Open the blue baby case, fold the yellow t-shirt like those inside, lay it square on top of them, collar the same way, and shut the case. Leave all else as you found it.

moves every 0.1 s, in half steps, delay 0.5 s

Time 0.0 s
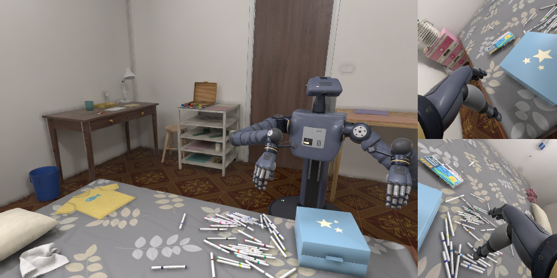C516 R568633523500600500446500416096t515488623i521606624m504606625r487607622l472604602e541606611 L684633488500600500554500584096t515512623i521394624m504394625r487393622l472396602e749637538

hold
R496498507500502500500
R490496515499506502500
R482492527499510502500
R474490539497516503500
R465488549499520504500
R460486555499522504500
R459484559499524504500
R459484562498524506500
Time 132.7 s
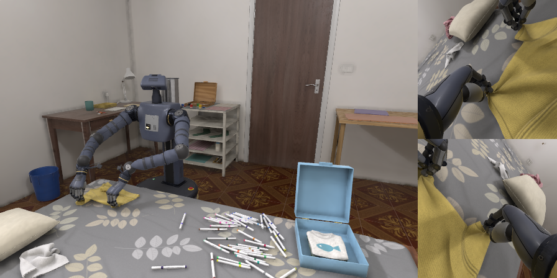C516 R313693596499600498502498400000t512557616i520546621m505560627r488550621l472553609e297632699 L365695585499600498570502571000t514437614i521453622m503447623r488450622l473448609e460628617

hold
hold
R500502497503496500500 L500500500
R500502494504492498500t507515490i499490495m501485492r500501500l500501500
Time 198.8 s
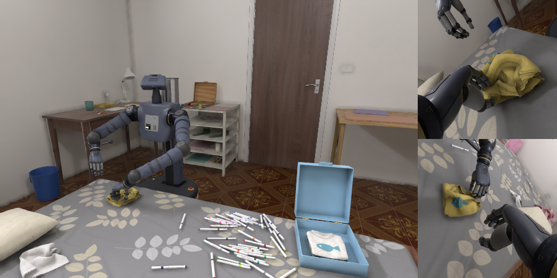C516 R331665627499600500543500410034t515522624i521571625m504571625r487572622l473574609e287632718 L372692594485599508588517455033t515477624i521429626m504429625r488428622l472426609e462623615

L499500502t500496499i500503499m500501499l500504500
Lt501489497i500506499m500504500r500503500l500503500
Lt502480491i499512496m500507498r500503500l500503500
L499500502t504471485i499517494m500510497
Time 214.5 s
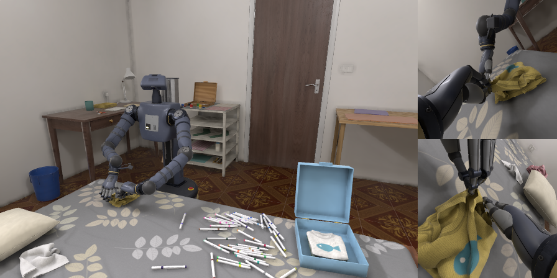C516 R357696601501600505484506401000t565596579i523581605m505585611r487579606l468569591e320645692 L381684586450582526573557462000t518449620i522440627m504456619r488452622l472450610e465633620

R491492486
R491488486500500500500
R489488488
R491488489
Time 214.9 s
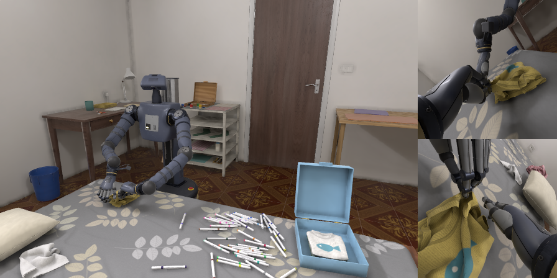C516 R355695597502600505484506401000t565596579i523581605m505585611r487579606l468569591e320644690 L381684586450582526573557462000t518449620i522440627m504456619r488452622l472450610e465633620

R491488492
R492490493
R495494496
hold
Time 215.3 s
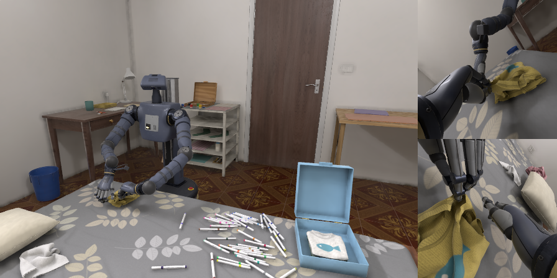C516 R353694595501600506484506401000t565596579i523581605m505585611r487579606l468569591e321643688 L381684586450582526573557462000t518449620i522440627m504456619r488452622l472450610e465633620

R500498500
hold
hold
R499494502500498500500 L501500498
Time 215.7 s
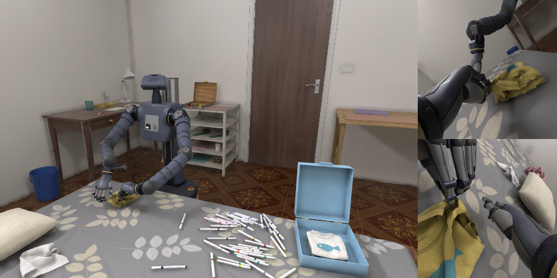C516 R351691593501600506484506401000t565596579i523581605m505585611r487579606l468569591e320641687 L381684586450582526573557462000t518449620i522440627m504456619r488452622l472450610e465633620

R496488502500496500500
R492482503500494500500 L503502497
R489476506499492502500 L505502497
R486470507497492500500 L507504495
R486468507498490499500 L507504495
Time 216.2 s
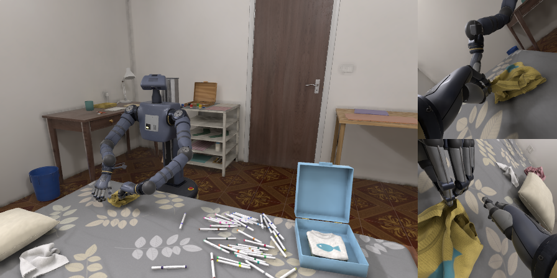C516 R351691592501600506485506401000t565596579i523581605m505585611r487579606l468569591e320641687 L381684586450582526573557462000t518449620i522440627m504456619r488452622l472450610e465633620

R485468508500490500500 L505504497499500502500
R484468510500490500500 L505504494
R484470510500488500500 L507506495
R484474510500488500500 L504506495
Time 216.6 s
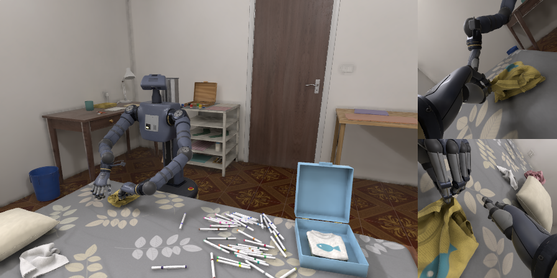C516 R349686593500600504490504401000t565596579i523581605m505585611r487579606l468569591e316640688 L382684585450582526573557462000t518449620i522440627m504456619r488452622l472450610e465633620

R485476511498490499500 L505506497
R485478511498490499500 L503506497
R484480512500486500500 L503506497
R484482515499484502500 L503506497
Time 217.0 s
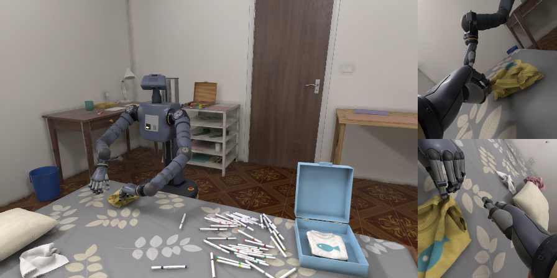C516 R346680595500600504497504400000t565596579i523581605m505585611r487579606l468569591e313638690 L383685584449582526573557462000t518449620i522440627m504456619r488452622l472450610e464633620

R487482518498484499500 L503506497
R487482521498484499500e471488517 L501506498
R487484523500482500500 L503506497502500501500
R489484528500482500500 L504508498
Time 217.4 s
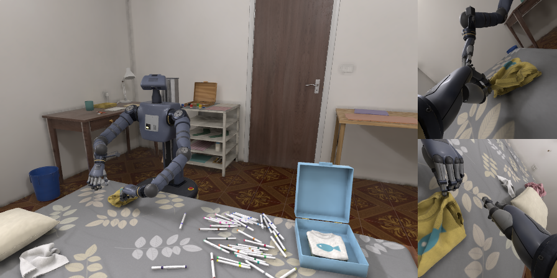C516 R342674598500600503507503400000t565596579i523581605m505585611r487579606l468569591e307635692 L384687583449582526573557462000t518449620i522440627m504456619r488452622l472450610e463634620

R492484530498484499500 L501508498
R494486532498484499500 L501508498
R494488534500484500500 L501508498
R492488536500484500500 L504508498
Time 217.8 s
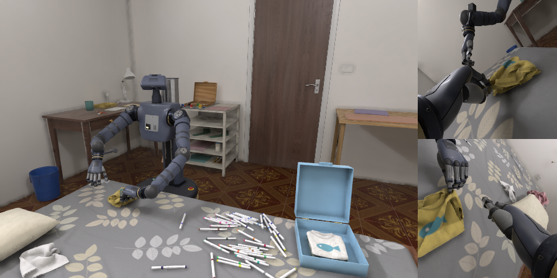C516 R339671602499600502520502402000t565596579i523581605m505585611r487579606l468569591e301633696 L384688583449582526573557462000t518449620i522440627m504456619r488452622l472450610e461634620

R494490537498482499500 L501508498
R495490539498482499500 L501508498500498503500
R495494536501486498500 L500508500
R495496533501488498500 L500508500
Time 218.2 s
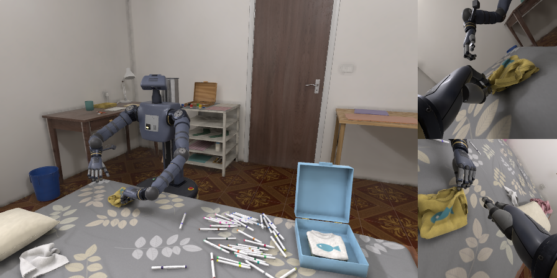C516 R338667609499600501532501405000t565596579i523581605m505585611r487579606l468569591e296633702 L385690582449582526572558462000t518449620i522440627m504456619r488452622l472450610e459635620

R496498526500490500500 L498506499
R498498517500494500500
R501498508500496500500
L501500498
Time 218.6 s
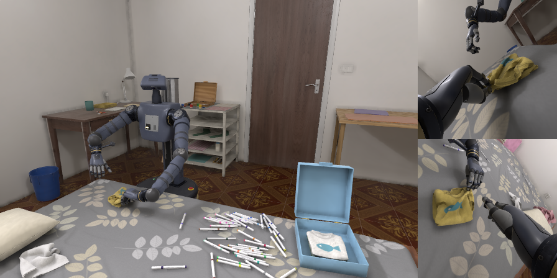C516 R337665617500600500543500410000t565596579i523581605m505585611r487579606l468569591e291632708 L385692582447581526572559463000t518449620i522440627m504456619r488452622l472450610e458636621

hold
hold
R500500500
hold
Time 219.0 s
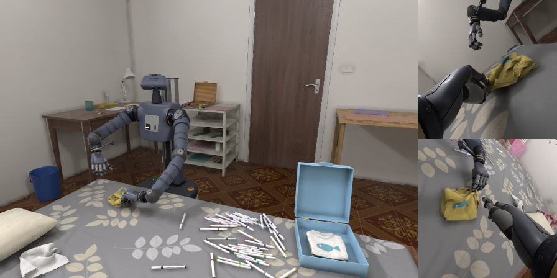C516 R336665621500600500548500412000t565596579i523581605m505585611r487579606l468569591e290632711 L385693582447581526572559463000t518449620i522440627m504456619r488452622l472450610e456636621

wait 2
Lt501479487i497525489m500497502r500497500l500498500
Lt499498498i498513495m500490504r500492500l500494500
Lt497515504i498502498m500486505r500490500l500491500
Lt497518504i498501498m500488504r500491500l500494500
Lt498519504l500494500
Lt499509502
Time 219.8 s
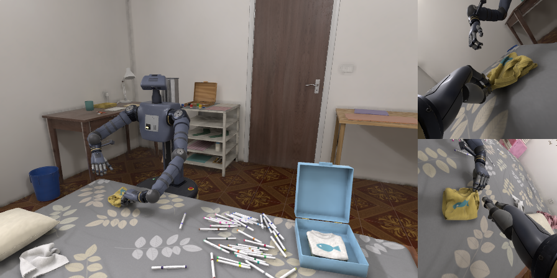C516 R336665621500600500548500412000t565596579i523581605m505585611r487579606l468569591e290632711 L385693582447581526572559463000t518449620i523440627m504456620r488451622l472449610e456636621

Lt500501500
Lt500502500i500496500m500495500r500496500l500495500
Lt500503500i500495500m500494500r500495500l500494500
hold
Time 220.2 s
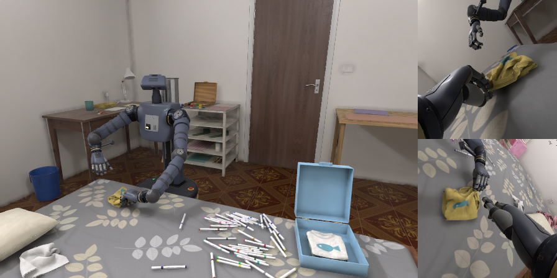C516 R336665621500600500548500412000t565596579i523581605m505585611r487579606l468569591e290632711 L385693582447581526572559463009t515465624i521441625m504442625r488440622l472441610e456636621

hold
Lt500503500i500497500m500497500r500497500l500497500
Lt500505500i500495500m500495500r500495500l500495500
Li500495500r500495500
